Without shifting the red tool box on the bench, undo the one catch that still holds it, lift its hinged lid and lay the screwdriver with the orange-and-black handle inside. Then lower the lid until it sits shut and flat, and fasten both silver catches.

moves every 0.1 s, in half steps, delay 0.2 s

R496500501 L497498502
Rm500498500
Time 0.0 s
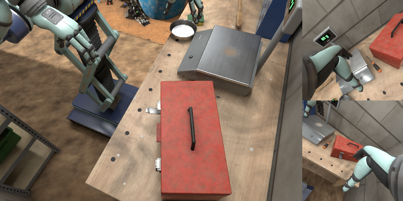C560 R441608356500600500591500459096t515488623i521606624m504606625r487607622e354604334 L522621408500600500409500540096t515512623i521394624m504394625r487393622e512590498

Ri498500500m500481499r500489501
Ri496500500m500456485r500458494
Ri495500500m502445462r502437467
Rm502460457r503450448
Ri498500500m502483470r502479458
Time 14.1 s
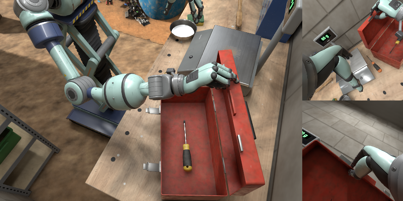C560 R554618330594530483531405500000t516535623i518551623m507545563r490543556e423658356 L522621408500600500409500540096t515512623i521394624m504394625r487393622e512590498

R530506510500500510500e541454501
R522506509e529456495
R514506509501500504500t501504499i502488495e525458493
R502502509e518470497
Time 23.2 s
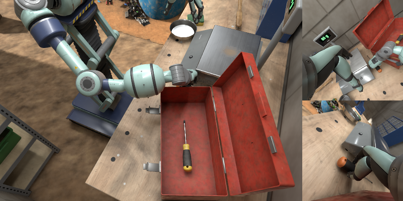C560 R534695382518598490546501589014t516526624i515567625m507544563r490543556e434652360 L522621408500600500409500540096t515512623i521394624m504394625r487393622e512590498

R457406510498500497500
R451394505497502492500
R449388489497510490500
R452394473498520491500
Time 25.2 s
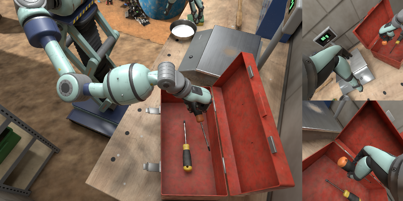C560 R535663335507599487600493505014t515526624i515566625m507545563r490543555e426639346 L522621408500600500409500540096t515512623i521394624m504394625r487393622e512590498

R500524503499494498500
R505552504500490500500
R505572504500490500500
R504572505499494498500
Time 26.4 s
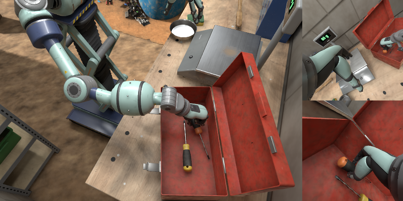C560 R537692335508599487599493512014t515526624i515566625m507545563r490543555e427650352 L522621408500600500409500540096t515512623i521394624m504394625r487393622e512590498

R495508504
hold
R496498501
hold
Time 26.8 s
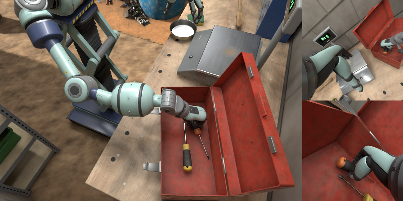C560 R537696335508599487599493512014t515526624i515566625m507545563r490543555e427652353 L522621408500600500409500540096t515512623i521394624m504394625r487393622e512590498

Rt501521494i504479493
Rt500507498i501493498
Rt500499500i499500500
Ri499501500
hold
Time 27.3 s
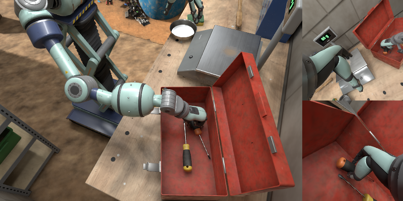C560 R537696335508599487599493512015t515526624i516567625m507545563r490543555e427651353 L522621408500600500409500540096t515512623i521394624m504394625r487393622e512590498

Rt501500500i500501500
Rt500498500i500502500
Rt500493500i500507500m500499503r500499503
Rt500492500i500508500m500499507r500497506
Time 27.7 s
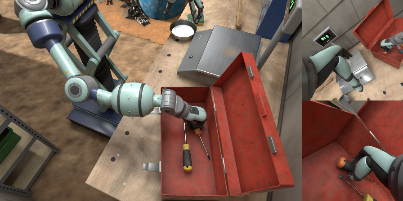C560 R537696335508599487599493512018t515524624i515569625m507545563r490543555e427651353 L522621408500600500409500540096t515512623i521394624m504394625r487393622e512590498

Rt500495500i500505500m500498507r500498507
Rm499500506r500498506
Rm499500505r500500504
Rr500500503
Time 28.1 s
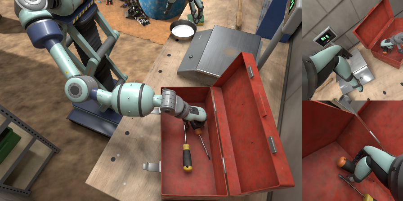C560 R537696335508599487599493512028t515517624i515577625m507543569r490541561e427651353 L522621408500600500409500540096t515512623i521394624m504394625r487393622e512590498

hold
R495492504
R494476502
R493456500
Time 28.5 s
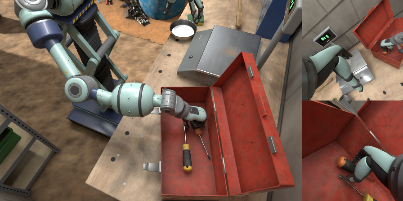C560 R537696335508599487599493512028t514517624i515577625m506543574r490541565e427651353 L522621408500600500409500540096t515512623i521394624m504394625r487393622e512590498

R491442502
R488436504
R482420503e514464489
R480400503
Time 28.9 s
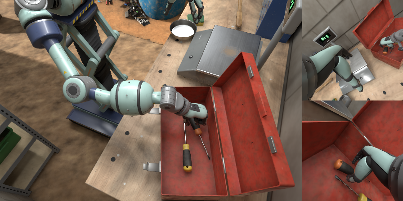C560 R537689335509599487599493512028t514517624i515577625m506543574r490541566e426649351 L522621408500600500409500540096t515512623i521394624m504394625r487393622e512590498

R482384499501502494500
R487380500501502484500
R502386499501504469500
R516396498503506458500
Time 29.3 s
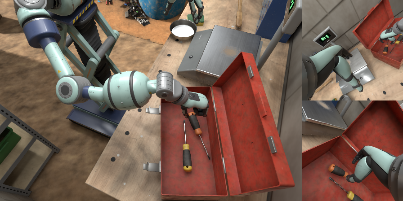C560 R534669335510599487599492512028t514517624i515577625m506543574r490541566e423643346 L522621408500600500409500540096t515512623i521394624m504394625r487393622e512590498

R525414496503506450500
R529426495501506449500
R532432496502506446500
R533434497502506446500
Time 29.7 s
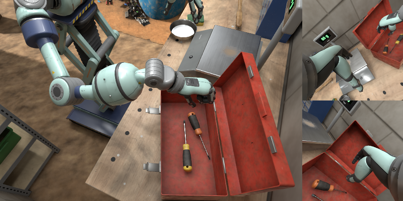C560 R538647334536592487593465508028t514517624i515577625m506543574r490541566e420642344 L522621408500600500409500540096t515512623i521394624m504394625r487393622e512590498

R532436499500506447500
R533436500500506447500
R533440500501506449500
R535448503502504453500
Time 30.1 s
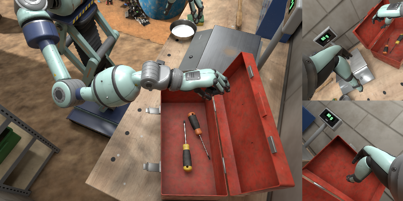C560 R546632333567572485573432503028t514517624i515577625m506543574r490541566e419648347 L522621408500600500409500540096t515512623i521394624m504394625r487393622e512590498

R534464505502504463500
R528476507499504473500
R516488508499502486500
hold
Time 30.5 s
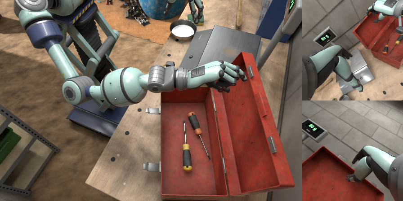C560 R554621332587547483548412499028t514517624i515577625m506543574r490541566e425653353 L522621408500600500409500540096t515512623i521394624m504394625r487393622e512590498

hold
hold
R506500508t500504500i500496500
R515502506500498500500t500505500i500495500
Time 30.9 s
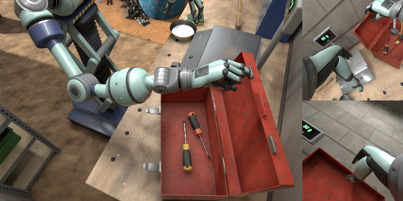C560 R557619332589542482542409499028t514517624i515577625m506543574r490541566e428653355 L522621408500600500409500540096t515512623i521394624m504394625r487393622e512590498

R521502504t500505500i500495500
R520502503t500504500i500495500
R518502507t500504500i500495500
R516502508t500504500i500494500
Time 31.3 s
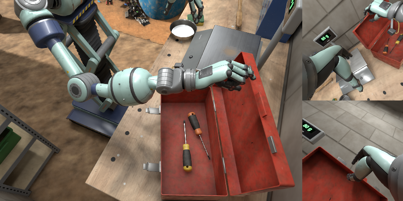C560 R560620331589542483542409500022t515521624i515573625m506543574r490541566e429650355 L522621408500600500409500540096t515512623i521394624m504394625r487393622e512590498

R516500508t500504500i500494500
R513500508t500504500i500494500
R504498509t500504500i500494500
R497498512t500505500i500494500
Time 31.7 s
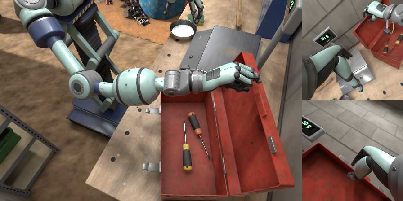C560 R565621331589542483542409500014t515525624i515566626m506543574r490541566e433646354 L522621408500600500409500540096t515512623i521394624m504394625r487393622e512590498

Rt500505500i500494500
Rt500505500i501494500
Rt500505500i501494500
Rt500505500i501494500
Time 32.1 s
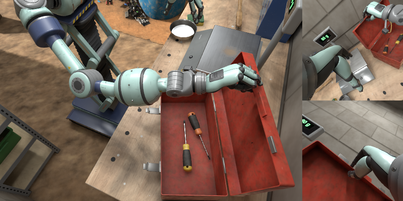C560 R567621330589541483542409500005t515531624i516559626m506543574r490541566e433644354 L522621408500600500409500540096t515512623i521394624m504394625r487393622e512590498

Rt500505500i501495499
Rt500505500
Rt500501499
Rt501506498i501493498m500500499r500500499
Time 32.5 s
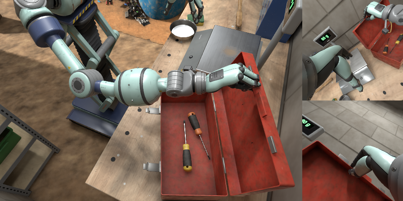C560 R567621330589541483542409500000t515536625i517553626m506543574r490541566e433644354 L522621408500600500409500540096t515512623i521394624m504394625r487393622e512590498

R494498515t501510496i502488496m500500497r500500497
Rt501513495i502485494
Rt501512496m500500497r500500497
Rt501512496m500500497r500500497
